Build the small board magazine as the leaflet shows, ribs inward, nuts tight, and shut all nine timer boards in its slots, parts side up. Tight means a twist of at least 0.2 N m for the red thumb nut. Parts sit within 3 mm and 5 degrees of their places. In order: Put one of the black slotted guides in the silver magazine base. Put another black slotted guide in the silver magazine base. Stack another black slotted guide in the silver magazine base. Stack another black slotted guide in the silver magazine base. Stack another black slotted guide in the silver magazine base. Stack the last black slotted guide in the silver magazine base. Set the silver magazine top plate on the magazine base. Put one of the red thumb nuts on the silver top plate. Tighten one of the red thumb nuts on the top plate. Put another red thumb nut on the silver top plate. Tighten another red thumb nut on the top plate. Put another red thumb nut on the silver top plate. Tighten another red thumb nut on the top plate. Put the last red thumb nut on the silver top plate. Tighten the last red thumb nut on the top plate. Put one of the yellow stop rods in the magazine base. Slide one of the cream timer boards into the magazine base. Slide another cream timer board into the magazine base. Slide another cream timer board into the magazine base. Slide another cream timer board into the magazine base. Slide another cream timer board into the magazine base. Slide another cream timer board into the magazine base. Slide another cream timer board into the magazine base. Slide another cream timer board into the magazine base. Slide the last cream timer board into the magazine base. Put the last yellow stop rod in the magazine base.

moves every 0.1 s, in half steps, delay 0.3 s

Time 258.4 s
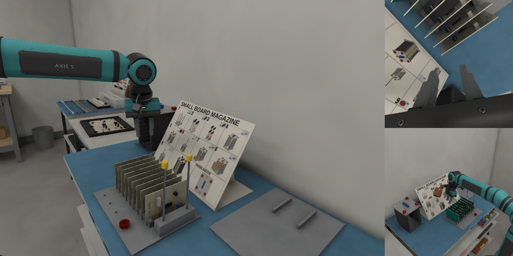C519 R461574424499597523403505475035

R497552355509516505500
R499554355509516505500
R500554357509516505500
R500556359509516505500
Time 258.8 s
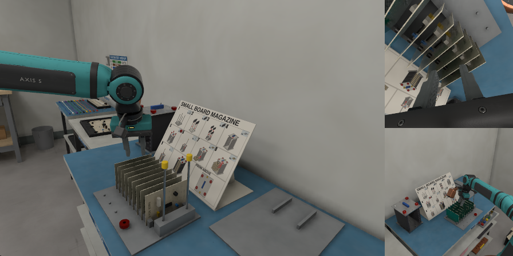C519 R460582399500596529401504485035

R500564375507514505500
R499572397505512505500
R501578433503510504500
R499580466502506502500
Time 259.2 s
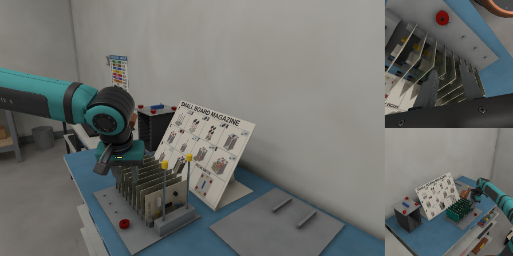C519 R460591376500594535400502494035

R501568490
R498552502
R499530504
R498512502
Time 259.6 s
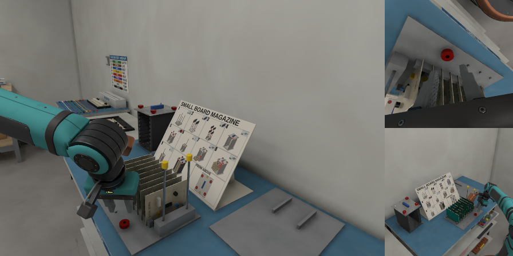C519 R460604366500593538400500499035

hold
hold
hold
R499510504
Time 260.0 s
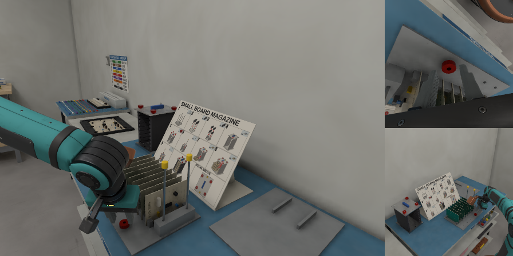C519 R460610366500593537400500499035

R499522510
R498532514
R498532514
R497522510
hold
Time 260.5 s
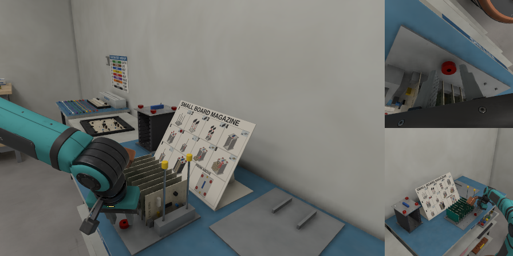C519 R460612367500593537400500499035

hold
hold
hold
R500498498500500500480
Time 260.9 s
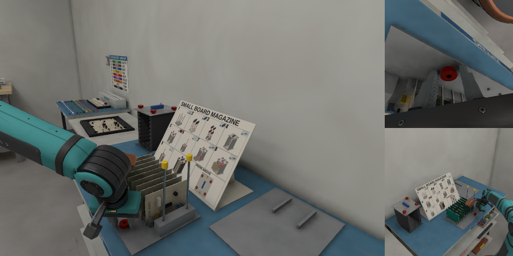C519 R460616369500593537400500499035

hold
hold
hold
hold
hold
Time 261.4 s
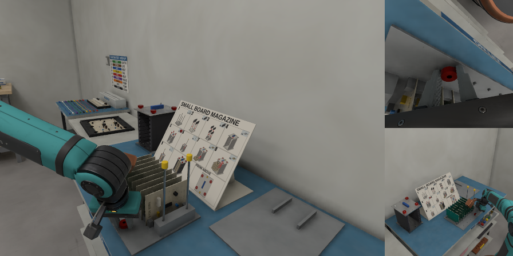C519 R460616369500593537400500499025

R497486496
R497470490
R498440484
R497416482
R499400496498496500500
